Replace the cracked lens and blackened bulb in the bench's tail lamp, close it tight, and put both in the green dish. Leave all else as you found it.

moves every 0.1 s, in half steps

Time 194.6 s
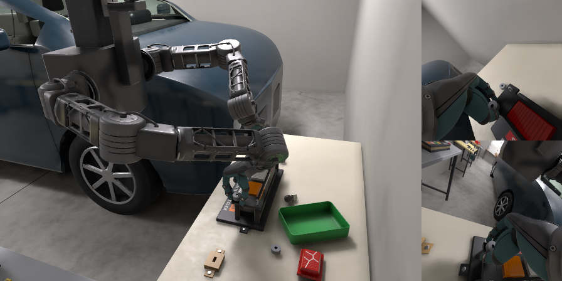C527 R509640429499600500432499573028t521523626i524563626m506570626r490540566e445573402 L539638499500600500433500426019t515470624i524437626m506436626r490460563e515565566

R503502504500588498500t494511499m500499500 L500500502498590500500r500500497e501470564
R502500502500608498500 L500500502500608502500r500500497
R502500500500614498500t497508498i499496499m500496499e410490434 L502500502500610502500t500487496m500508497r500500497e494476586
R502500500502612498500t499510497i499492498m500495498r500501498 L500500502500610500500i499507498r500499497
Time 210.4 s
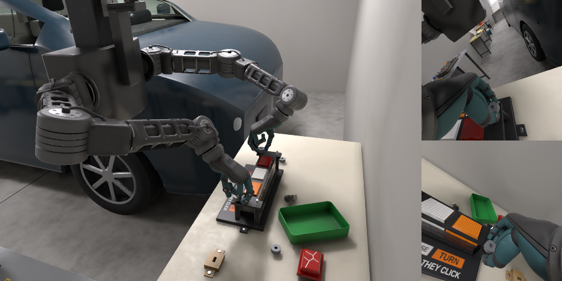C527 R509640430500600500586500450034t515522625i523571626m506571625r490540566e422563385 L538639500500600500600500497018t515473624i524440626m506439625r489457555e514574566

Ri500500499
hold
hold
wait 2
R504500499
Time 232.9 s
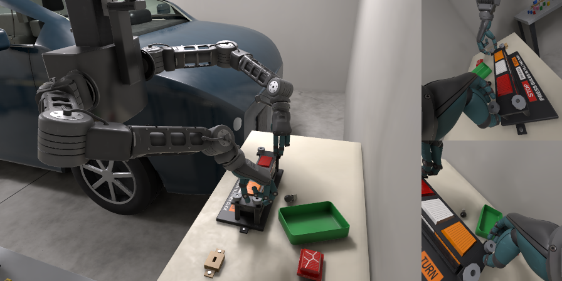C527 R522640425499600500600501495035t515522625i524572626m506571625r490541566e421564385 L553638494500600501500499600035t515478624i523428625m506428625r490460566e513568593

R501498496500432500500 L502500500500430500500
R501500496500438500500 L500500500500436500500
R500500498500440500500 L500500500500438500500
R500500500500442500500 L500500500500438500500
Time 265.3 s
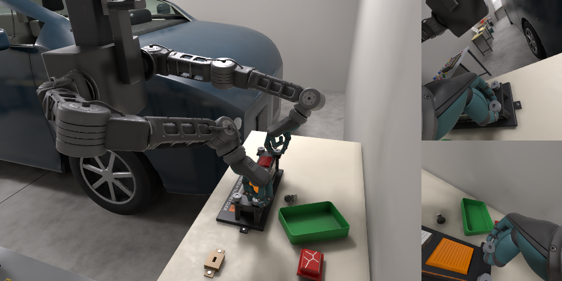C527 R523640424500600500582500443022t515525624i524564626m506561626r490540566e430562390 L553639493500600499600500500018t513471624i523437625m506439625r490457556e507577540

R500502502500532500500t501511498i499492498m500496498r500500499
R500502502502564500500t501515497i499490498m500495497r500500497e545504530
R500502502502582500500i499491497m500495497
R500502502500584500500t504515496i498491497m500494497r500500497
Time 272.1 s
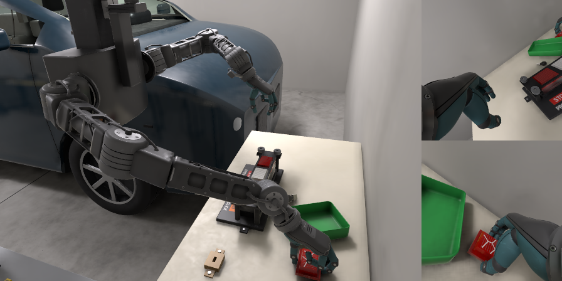C527 R552662385501600499592499461053t515508624i524576625m506576625r490540564e443583402 L544614530500600500407500538041t515481624i523426626m506425625r490460566e494560627

R498512500m499486496r500500497
R498510500t503539492i498484497m500484496r500500497
R498504500i498484497
R498484500r500500497
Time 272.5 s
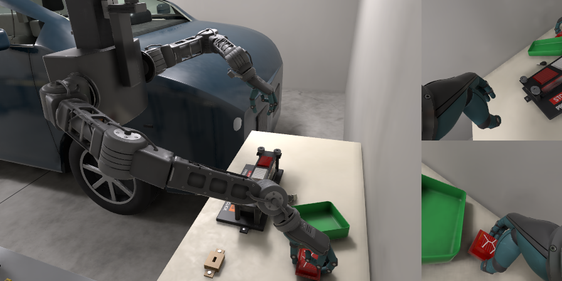C527 R551662385501600499592499461052t514510624i523577625m507577625r490540561e443583401 L544614530500600500407500538041t515481624i523426626m506425625r490460566e494560627

R501462508
R507442533500500498500i499483497m499483495r500501497e496460488
R511440565
R513460593
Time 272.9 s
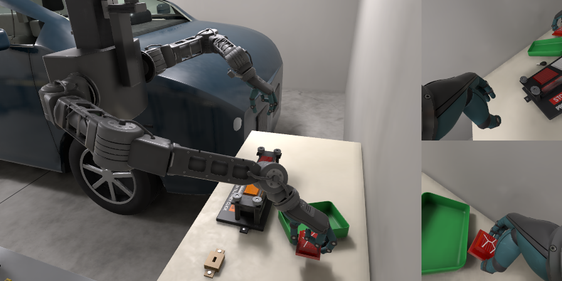C527 R553651394502600499592498461052t514510624i524577625m507577625r490541558e442576399 L544613530500600500407500538041t515481624i523426626m506425625r490460566e494560627

R513484607502500502500r500501498
R511498607503500504500e528488526
R512500595
R510502567
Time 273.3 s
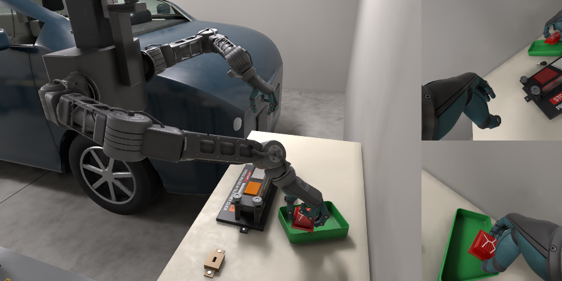C527 R555650415500600500592499461052t514510624i524577625m507577625r490542556e447574404 L544613530500600500407500538041t515481624i523426626m506425625r490460566e494560627

R506506542
R501504520500500502500
hold
R500500502
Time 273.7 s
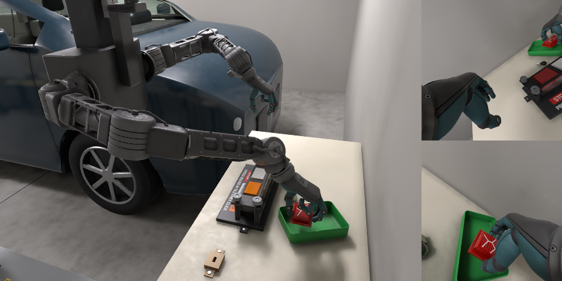C527 R555651419500600500592500461052t514510624i524577625m507577625r490542556e449574406 L544614530500600500407500538041t515481624i523426626m506425625r490460566e494560627

hold
hold
R500516500
R502532500
R500540502
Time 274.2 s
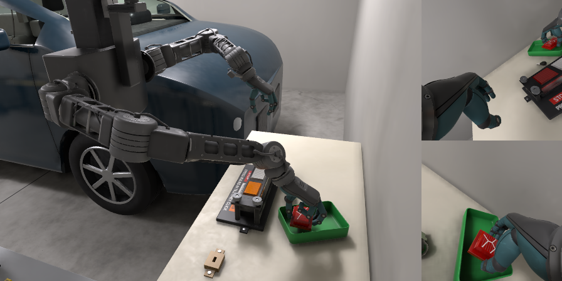C527 R556655419500600500592500461052t514510624i524577625m507577625r490542556e449576407 L544614530500600500407500538041t515481624i523426626m506425625r490460566e494560627

R500536500
R500534500
R500528498t504537491i498482496r500501500
R500518500
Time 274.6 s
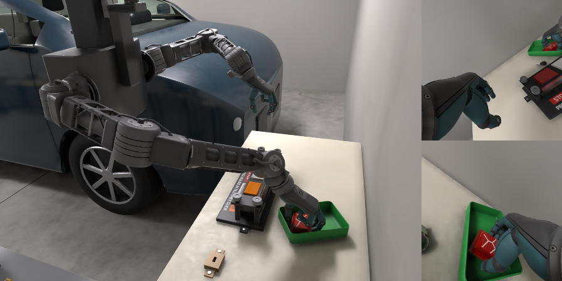C527 R556661419500600500592500461052t514510624i524577625m507577625r490543556e450580408 L544613530500600500407500538041t515481624i523426626m506425625r490460566e494560627

R500506500
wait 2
R498506500500498500500t502520498i499491499m500491498
Rt500499500i500499500m500499500
R498506500500500500500t500498500i500502500m500502500
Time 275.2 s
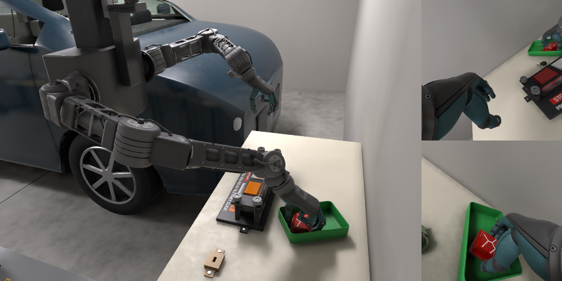C527 R556661419500600500592500462053t515509624i524577625m507577625r490543556e450580408 L544614530500600500407500538041t515481624i523426626m506425625r490460566e494560627

R498506500500502500500t500496500i500504500m500504500
Rt500497500i500507500m500507500r500499502
R498502500t500498500i500506500m500507500r500499505e500494500
R496480501t501500500m500506500r500499505e499480494
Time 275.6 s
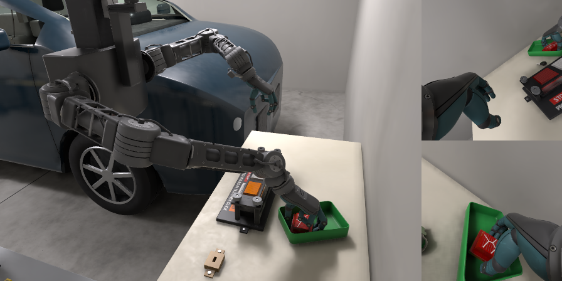C527 R556661419500600500592500461062t515506624i524584625m507583625r490542558e450580408 L544614530500600500407500538041t515481624i523426626m506425625r490460566e494560627

R497454505t500501500i500501500m500504500r500499506
R494432517500510500500t500503500m499500500r500499505
R491428538500526500500m500498500r500499504
R482436569500550500500m500498500e521458523
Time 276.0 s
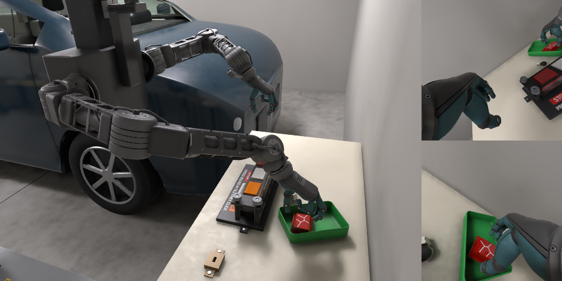C527 R554649422500600500588500453062t515508624i524585625m506586625r490541565e449573407 L544613530500600500407500538041t515481624i523426626m506425625r490460566e494560627

R475448596502572500500e538462551
R471454609502582500500
R471460607500582500500
R475478591500568502500
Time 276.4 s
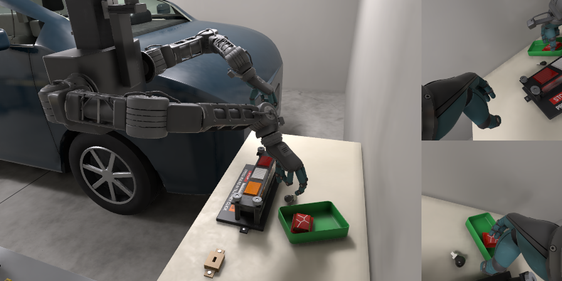C527 R549639443501600500552500415061t515509624i524585625m506585625r490540566e458568420 L544613530500600500407500538041t515481624i523426626m506425625r490460566e494560627

R481506567500550502500
R489538536500526502500
R494558515e510526525
R498558500
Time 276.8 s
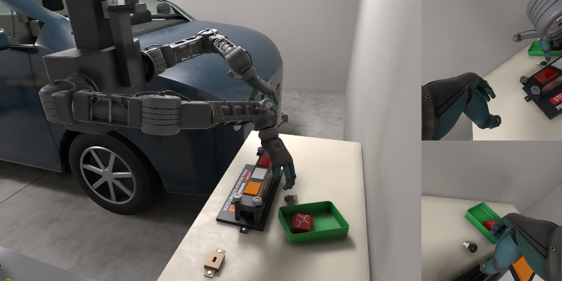C527 R546645452500600500531500405061t515509624i524585625m506585625r490540566e463572430 L544613530500600500407500538041t515481624i523426626m506425625r490460566e494560627

R500544500500500500500
R500526500
R500510502
R502502500
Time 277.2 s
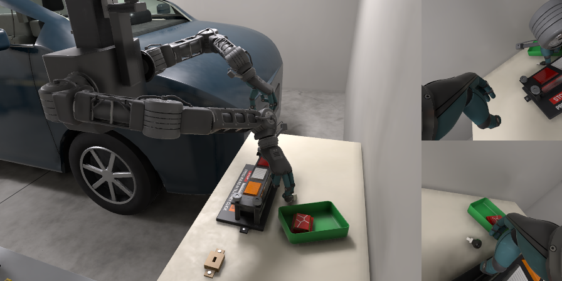C527 R546651452500600500531500405061t515509624i524585625m506585625r490540566e463575431 L544614530500600500407500538041t515481624i523426626m506425625r490460566e494560627

hold
hold
hold
R513510494500498500500t500506500i500495500m500495500
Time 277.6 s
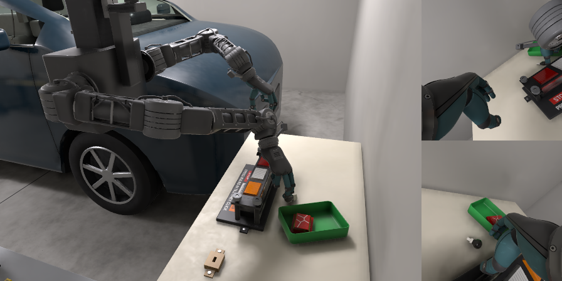C527 R546651452500600500531500405061t515509624i524585625m506585625r490540566e463575431 L544614530500600500407500538041t515481624i523426626m506425625r490460566e494560627

R527522492500496500500
R529534492500496500500i500495500m500495500 L500500500
R523538495500496500500t500504500i500495500m500495500
R514538496t500504500i500495500m500495500
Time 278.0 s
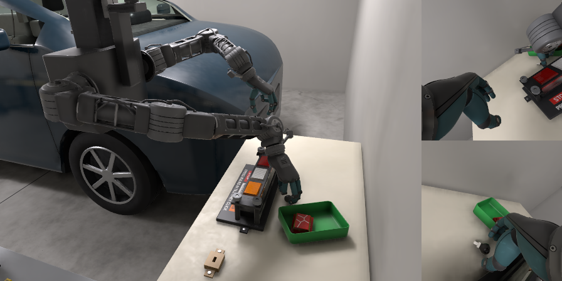C527 R552658450499600500534500406047t515515624i524578625m506578625r490540566e464580436 L544614530500600500407500538041t515481624i523426626m506425625r490460566e494560627

R506534499t500504500i500495500m500495500e498532512
R500520502t500504500i500495500m500495500e496528503
R500508500t500504500i500495500m500495500e493518497
Rt500504500i500495500m500495500e498508498
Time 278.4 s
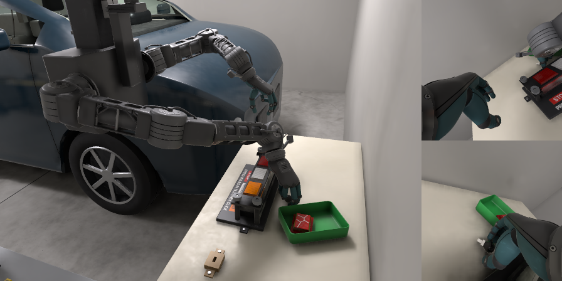C527 R552661451500600500534500406036t515520624i524571625m506571625r490540566e464585438 L544614530500600500407500538041t515481624i523426626m506425625r490460566e494560627

R500500498500502500500t500504500i500495500m500495500
Rt500504500i500495500m500495500
R500500500500500500500t500504500i500495500m500495500
Rt500504500i500495500m500495500e498508500
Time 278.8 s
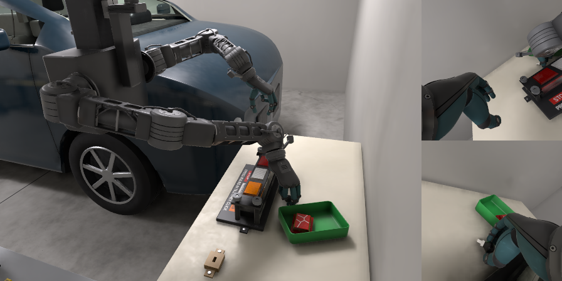C527 R552661450500600500534500406025t515525624i524565625m506565625r490540566e464586438 L544613530500600500407500538041t515481624i523426626m506425625r490460566e494560627

Rt500504500i500495500m500495500
Rt500504500i500495500m500495500e496512499
Rt500504500i500494500m500495500
Rt500499500i500499500m500495500
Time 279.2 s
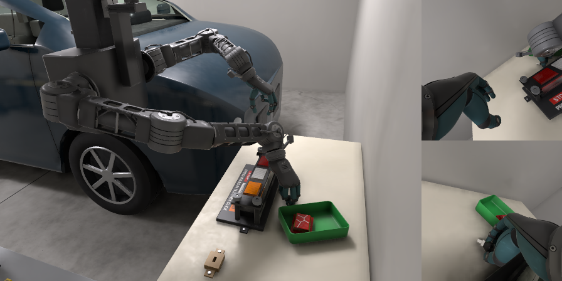C527 R552661450500600500534500406018t515527625i524561626m506560626r490540566e463588438 L544614530500600500407500538041t515481624i523426626m506425625r490460566e494560627

Rt500503499i499498499m500499499
Rt500508498i499496498m500499498r500500499
Rt501512497m500498498r500500497
Rt501510498
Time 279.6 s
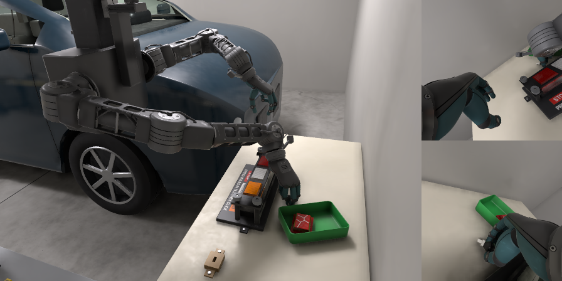C527 R552661450500600500534500406017t515528624i524561625m506560625r490540564e463588438 L544614530500600500407500538041t515481624i523426626m506425625r490460566e494560627

R500498500i499495499r500500497
R500490500r500500497
R500472498
R503454493500498500500r500500497
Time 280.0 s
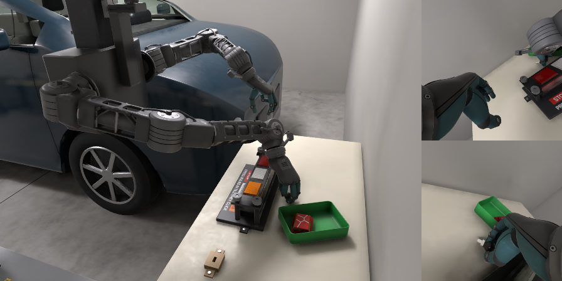C527 R552658450500600500534500406017t515528624i524561626m506560625r490541560e463587437 L544614530500600500407500538041t515481624i523426626m506425625r490460566e494560627

R520446469500486500500
R538450444500472500500r500501497
R553468420500460500500
R558486411500454500500
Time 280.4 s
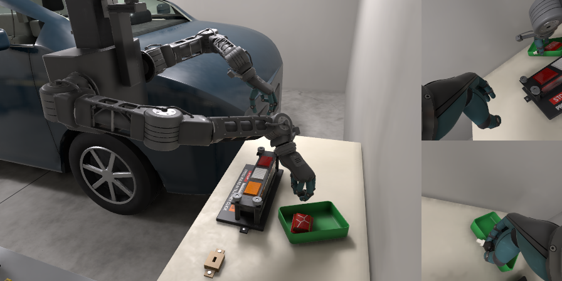C527 R561649438500600500553501415017t515528624i524561626m506560625r490541557e462582431 L544614530500600500407500538041t515481624i523426626m506425625r490460566e494560627

R554498413498454500500r500501499
R548502426498458500500t501510498i499494498m500496499
R533504451500474498500t501511498i499493498r500501499
R517504475t501511497m499495498
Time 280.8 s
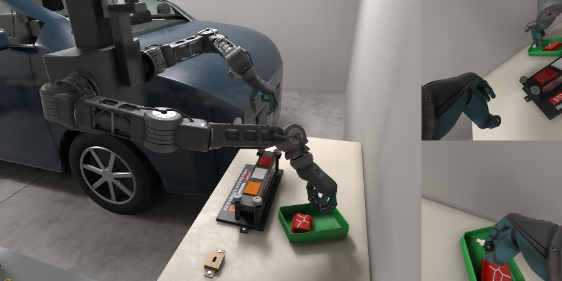C527 R569649425500600500572500430016t515528624i524560626m507559625r490543556e462583431 L544614530500600500407500538041t515481624i523426626m506425625r490460566e494560627

R507502493t501510498i499494498m499496499
Rt501508498i499495498m500497499
hold
hold
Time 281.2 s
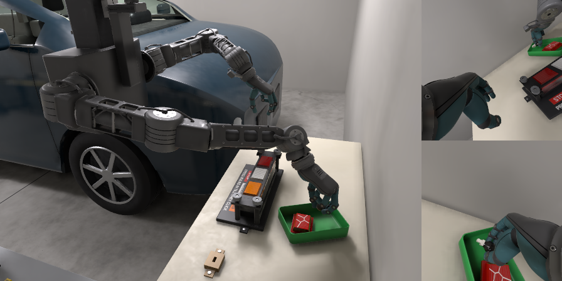C527 R570650424500600500572500430016t515528624i524560625m506559625r490543556e462584432 L544614530500600500407500538041t515481624i523426626m506425625r490460566e494560627

R500502498
hold
hold
hold
R498514502
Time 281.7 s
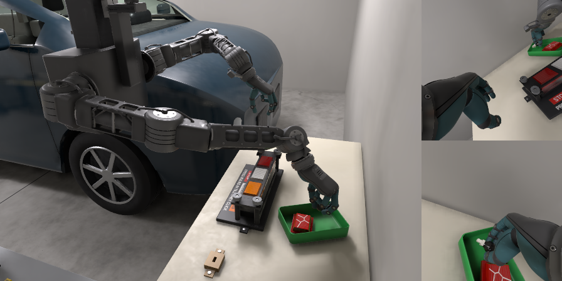C527 R570650424500600500572500430016t515528624i524560625m507559625r490543556e462584432 L544614530500600500407500538041t515481624i523426626m506425625r490460566e494560627

R499530504
R497540505
R499538504
R500534500
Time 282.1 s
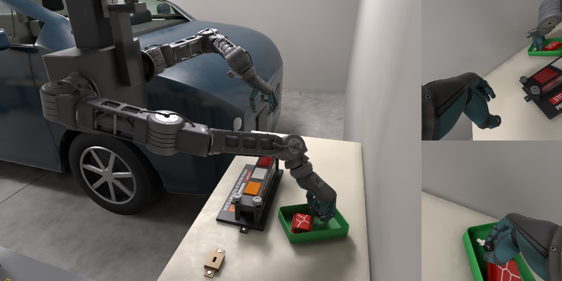C527 R570657425500600500572500430016t515528624i524560625m507559625r490543556e463587435 L544614530500600500407500538041t515481624i523426626m506425625r490460566e494560627

R500528500
R500518500
R500506500
hold
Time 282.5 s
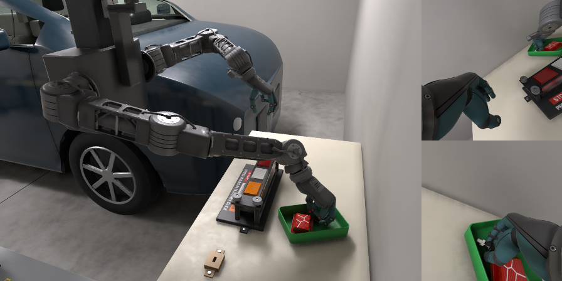C527 R570660425500600500572500430016t515528624i524560625m507559625r490543556e463589438 L544614530500600500407500538041t515481624i523426626m506425625r490460566e494560627

hold
hold
Rt501505499i499497499m500498499
Rt500501500i500499500m500499500
Rt500498500i500501500m500502500
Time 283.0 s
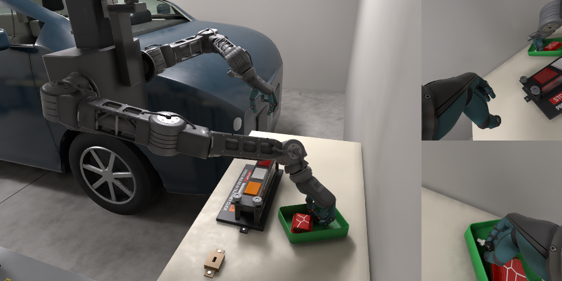C527 R570660425500600500572500430017t515528624i524561626m507559625r490543556e463589438 L544614530500600500407500538041t515481624i523426626m506425625r490460566e494560627

R500496500t500496500i500503500m500504500
R500478500t500494500i500508500m500509500r500500501
R500454500t500492500i500511500m500512500r500499505
R498436500t500497500i500508500m500509500e496462458
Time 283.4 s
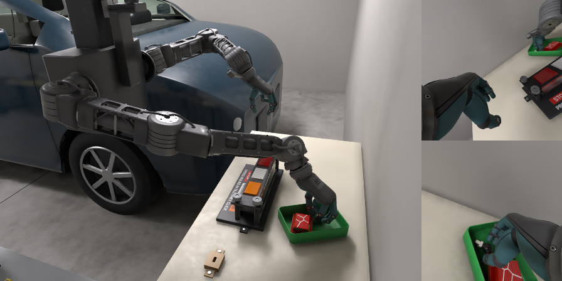C527 R569656425500600500572500430032t515522625i524569626m507568625r490542558e462587434 L544614530500600500407500538041t515481624i523426626m506425625r490460566e494560627

R494428503m500504500r500499505
R481426509r500499505
R466424515r500499505
R452424519
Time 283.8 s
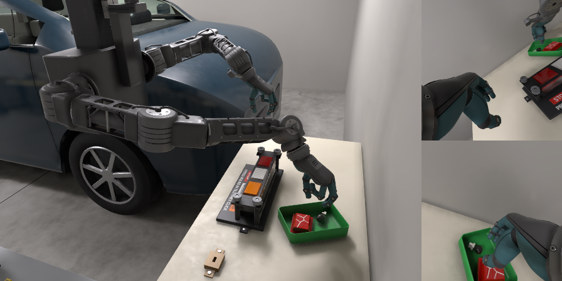C527 R566641427500600500572500430036t515521625i524572626m507572625r490541564e459579423 L544613530500600500407500538041t515481624i523426626m506425625r490460566e494560627

R447428522
R454444521e478464457
R468460515
R485480506
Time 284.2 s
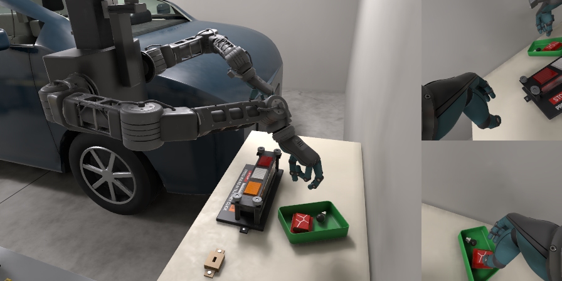C527 R556629430500600500572500430036t515521625i524572626m507572625r490541566e454571412 L544614530500600500407500538041t515481624i523426626m506425625r490460566e494560627

R494492503
hold
hold
hold
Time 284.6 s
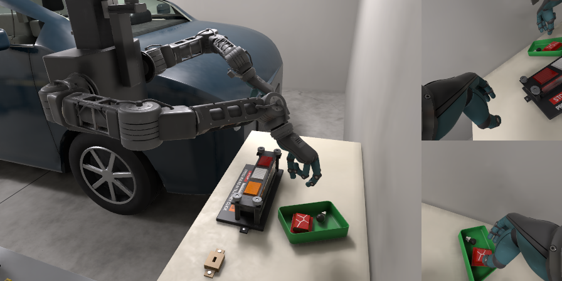C527 R556628431500600500572500430036t515521625i524572626m507572625r490541566e453571412 L544613530500600500407500538041t515481624i523426626m506425625r490460566e494560627

hold
hold
hold
hold
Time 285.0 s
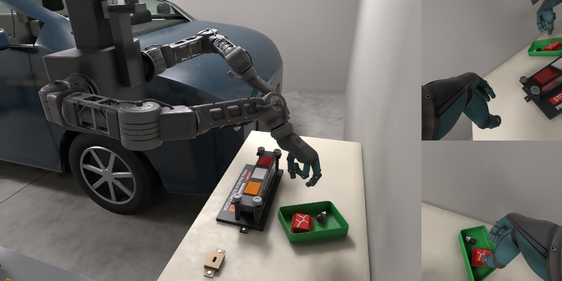C527 R556628431500600500572500430036t515521625i524572626m507572625r490541566e453571412 L544614530500600500407500538041t515481624i523426626m506425625r490460566e494560627

hold
hold
hold
hold
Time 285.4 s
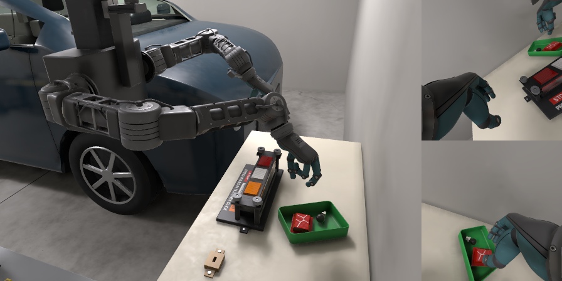C527 R556628431500600500572500430036t515521625i524572626m507572625r490541566e453571412 L544614530500600500407500538041t515481624i523426626m506425625r490460566e494560627

done
